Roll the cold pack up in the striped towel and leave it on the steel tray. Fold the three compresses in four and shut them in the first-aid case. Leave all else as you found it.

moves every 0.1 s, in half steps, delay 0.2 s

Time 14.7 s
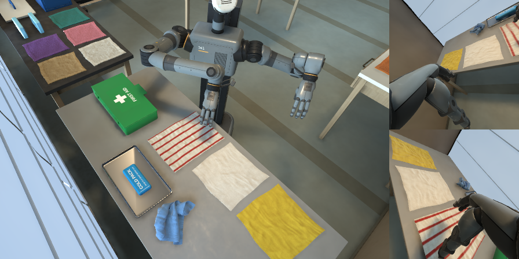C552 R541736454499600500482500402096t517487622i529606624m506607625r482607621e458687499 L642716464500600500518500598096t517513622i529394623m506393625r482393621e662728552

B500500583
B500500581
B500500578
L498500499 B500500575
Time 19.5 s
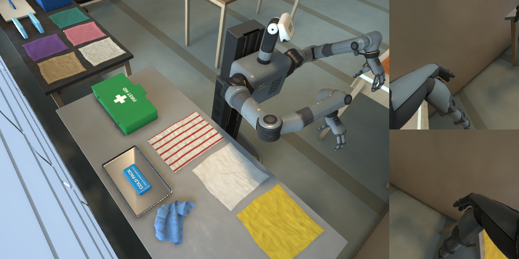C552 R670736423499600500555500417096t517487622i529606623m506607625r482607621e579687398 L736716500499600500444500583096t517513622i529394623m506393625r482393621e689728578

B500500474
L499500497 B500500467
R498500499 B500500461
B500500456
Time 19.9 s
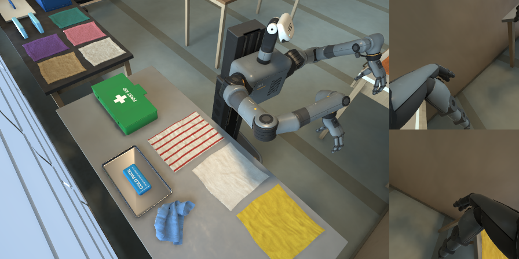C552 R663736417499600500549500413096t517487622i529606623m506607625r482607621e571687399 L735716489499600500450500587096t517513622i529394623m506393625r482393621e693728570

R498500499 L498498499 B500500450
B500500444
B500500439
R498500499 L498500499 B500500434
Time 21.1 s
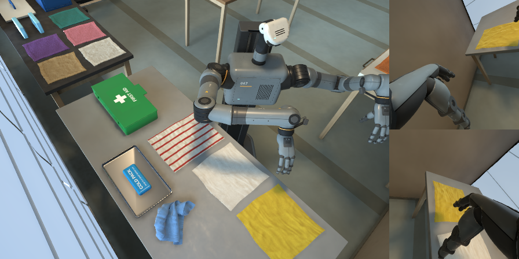C552 R599736389499600500494500400096t517487622i529606623m506607625r482607621e508687427 L698716411500600500505500600096t517513622i529394623m506393625r482393621e707727498

B500500415
B500500416
B500500417
B500500420
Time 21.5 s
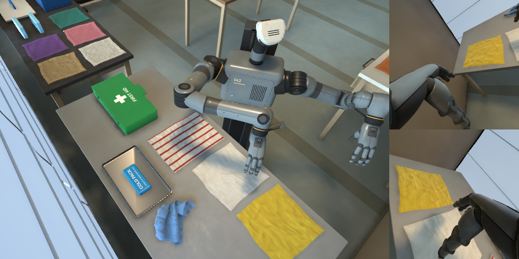C552 R567736390500600501469500405096t517487622i529606623m506607625r482607621e488687449 L668716386500600500530500595096t517513622i529394623m506393625r482393621e699727467

B500500423
B500500426
B500500430
B500500434
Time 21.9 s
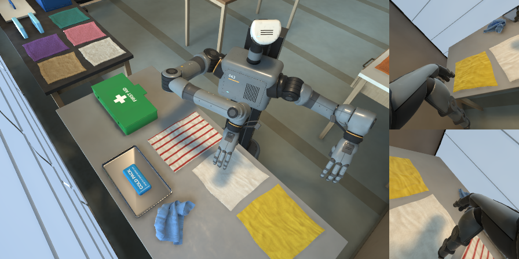C552 R538736397500600501448500415096t517487622i529606623m506607625r482607621e476687473 L636716369500600501552500585096t517513622i529394623m506393625r482393621e686727442

B500500439
B500500445
B500500451
B500500457
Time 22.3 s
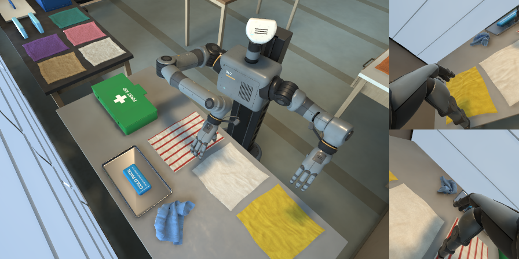C552 R517736409500600501432500427096t517487622i529606623m506607625r482607621e471687494 L607716362500600501568500574096t517513622i529394623m506393625r482393621e670727424

L503500499 B500500463
R503500499 B500500470
B500500477
L502500501 B500500484
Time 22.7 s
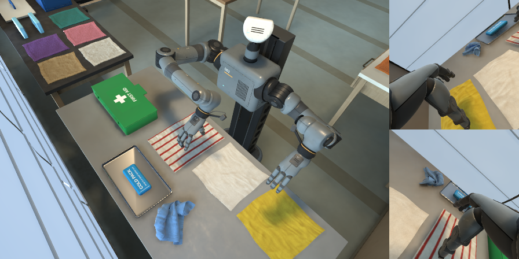C552 R504736418500600501423500436096t517487622i529606623m506607625r482607621e469687507 L588716360500600500576500564096t517513622i529394623m506393625r482393621e660727415

L504500500 B500500491
hold
hold
R501500498
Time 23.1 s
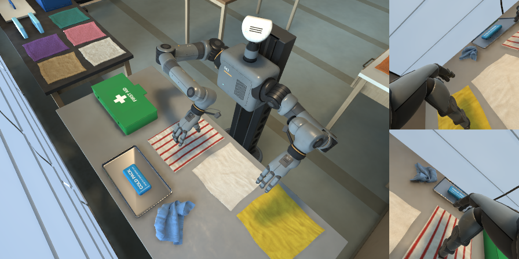C552 R500736421500600501421500439096t517487622i529606623m506607625r482607621e469687511 L582716360500600500579500561096t517513622i529394623m506393625r482393621e656728412

hold
hold
hold
Le491510495
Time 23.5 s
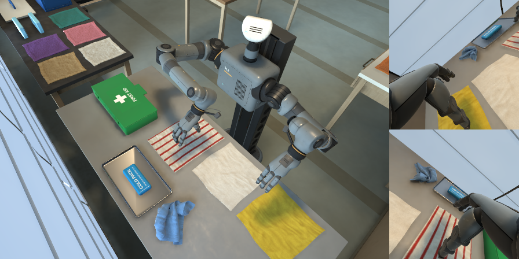C552 R501736421500600501421500439096t517487622i529606623m506607625r482607621e469687510 L582716360500600501579500561096t517513622i529394623m506393625r482393621e657728413

Le482522492
Le475526488
L498500499e475524488
R498500503 L494502499e478518490
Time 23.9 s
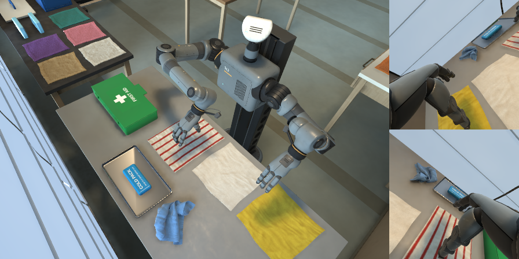C552 R501736421500600501421500439096t517487622i529606623m506607625r482607621e469687510 L582716360500600501579500561096t517513622i529394623m506393625r482393621e653731411

R496498507 L487502499e484508491
R492500509 L478502498
R490500513 L465504496
R487498518 L455508494
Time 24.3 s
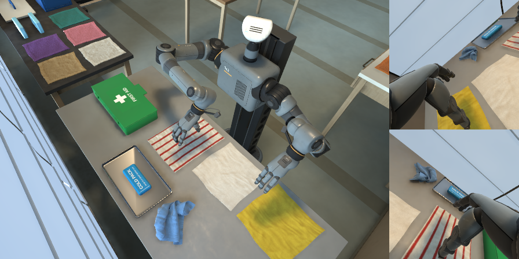C552 R500736422500600501421500439096t517487622i529606623m506607625r482607621e469687511 L580716360500600501579500561096t517513622i529394623m506393625r482393621e650733409

R483498520 L443510494
R479498525 L432512493
R477498528500498500500 L422514494
R476496530 L417514495
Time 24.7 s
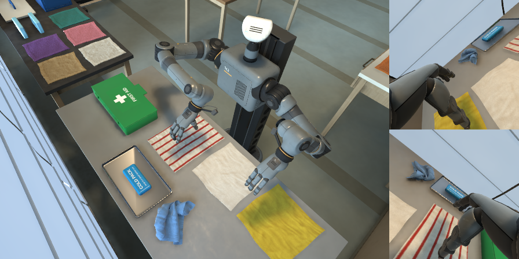C552 R496736426500600500421500439096t517487622i529606623m506607625r482607621e467686517 L567719358501600501579499561096t517513622i529394623m506393625r482393621e647729404

R475496531 L413516498499498502500
R474496533 L412516499
R474498533 L412516499
R474498533 L411518501
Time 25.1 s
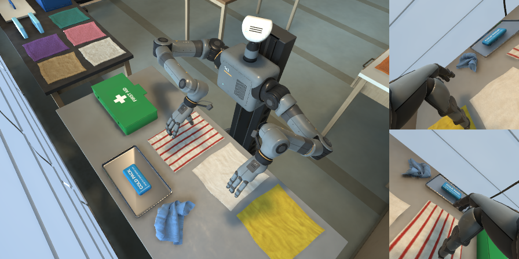C552 R491735433500600500421500438096t517487622i529606623m506607625r482607621e464686526 L549722357501600501578499562096t517513622i529394623m506393625r482393621e642719397

R474496533 L413518502
R475496531500498500500 L413516502
R475496531 L414516505
R474496533 L413516507
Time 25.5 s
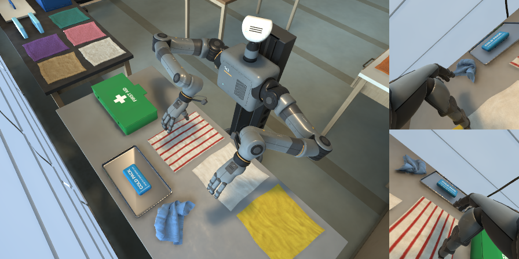C552 R485735440500600500422500438096t517487622i529606623m506607625r482607621e462686535 L530726357501600500578499562096t517513622i529394623m506393625r482393621e632710391

R474498533 L412516508
R475498531 L413516509
R475496531 L413516514
R475496531 L412516516
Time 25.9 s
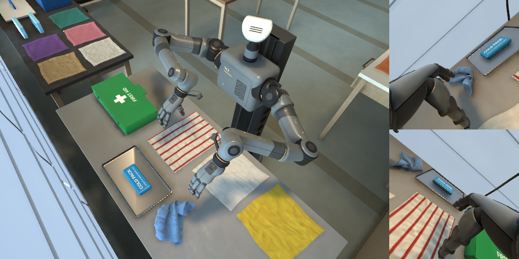C552 R479734448500600500422500438096t517487622i529606623m506607625r482607621e462686545 L510730359501600500578499562096t517513622i529394623m506393625r482393621e615714385

R475498531 L412514520
R474498533 L411514522
R474498533 L412514523
R474496533 L411514525
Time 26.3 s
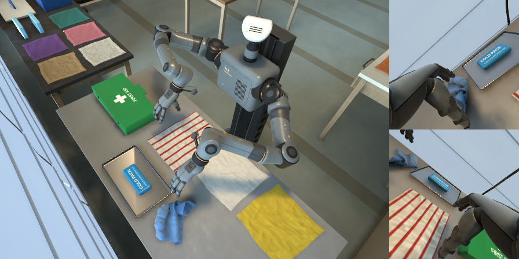C552 R473733455500600500422500438096t517487622i529606623m506607625r482607621e463686555 L490733363501600500578499562096t517513622i529394623m506393625r482393621e596717385

R475496531 L412514527
R476498532 L414516528
R475498531 L417518528
R475496531 L419520527
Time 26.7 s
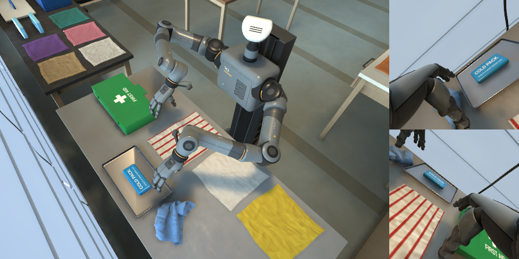C552 R468733462500600500422500438096t517487622i529606623m506607625r482607621e466685564 L471737369501600500578499562096t517513622i529394623m506393625r482393621e578718388

R474496533 L421522528
R474496533 L423524529
R476496532 L428528527
R477498531 L435532524
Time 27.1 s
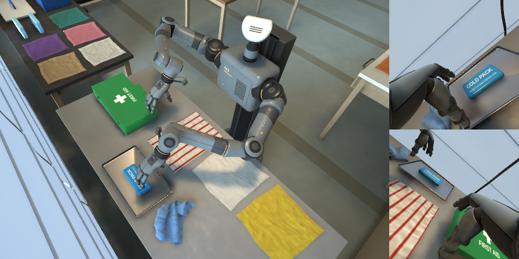C552 R462732469500600500422500438096t517487622i529606623m506607625r482607621e469684573 L454742375501600500578499562096t517513622i529394623m506393625r482393621e562718395

R478498526 L444536520
R481498524 L455540518
R484498519 L464540514
R489498515 L473534510
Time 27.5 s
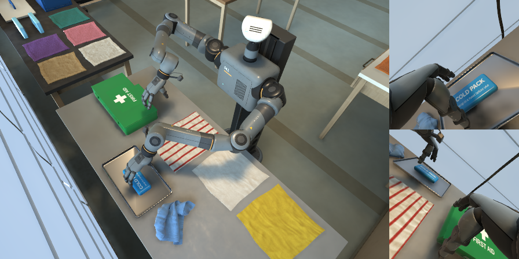C552 R457732475500600500422500438096t517487622i529606623m506607625r482607621e473683579 L443750379501600500578500562096t517513622i529394623m506393625r482393621e552718403

R491498511 L481524509
R493498508 L487516506
R497500505 L494510503
hold
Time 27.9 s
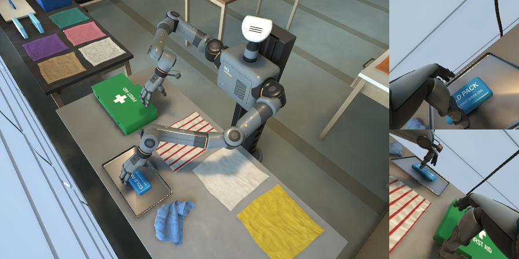C552 R455731477500600500422500438096t517487622i529606623m506607625r482607621e475682582 L439755381500600499578500562096t517513622i529394623m506393625r482393621e547718408

hold
hold
L500500500
L500506500
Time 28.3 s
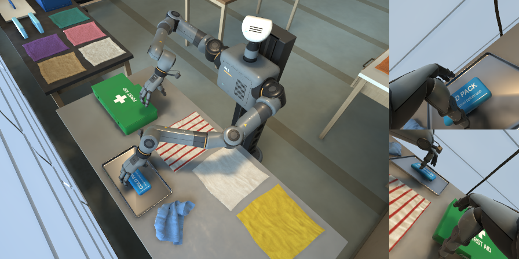C552 R455731477500600500422500438096t517487622i529606623m506607625r482607621e475682582 L439755381500600499578500562096t517513622i529394623m506393625r482393621e547719408

L500510500
L501512498
L501510498502500501500
L500510500
L500510500
